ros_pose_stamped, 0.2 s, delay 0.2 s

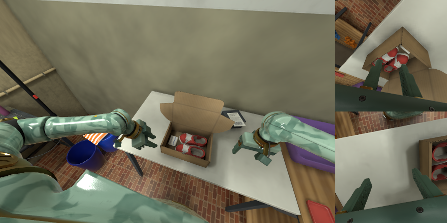R 413 -219 201, 1 1 -100, -6 100 1, 80. L 335 179 199, 28 -45 -85, 85 52 1, 35. Base. Camera 101 27 701, 64 23 -74, 33 -94 0
right_pose: {position: {x: 0.4129, y: -0.2190, z: 0.2008}, orientation: {x: -0.030, y: 1.000, z: 0.005, w: 0.006}}
right_gripper: {position: 0.0802}
left_pose: {position: {x: 0.3353, y: 0.1792, z: 0.1988}, orientation: {x: 0.471, y: 0.839, z: -0.131, w: 0.240}}
left_gripper: {position: 0.0347}
base: {forward: 0.0000, left: 0.0000, turn_left: 0.000}

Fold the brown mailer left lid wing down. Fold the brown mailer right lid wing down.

right_pose: {position: {x: 0.4426, y: -0.2144, z: 0.2176}, orientation: {x: -0.166, y: 0.985, z: 0.031, w: 0.031}}
right_gripper: {position: 0.0350}
left_pose: {position: {x: 0.4183, y: 0.1995, z: 0.2373}, orientation: {x: 0.541, y: 0.801, z: -0.129, w: 0.221}}
base: {forward: -0.0001, left: 0.0000, turn_left: 0.000}
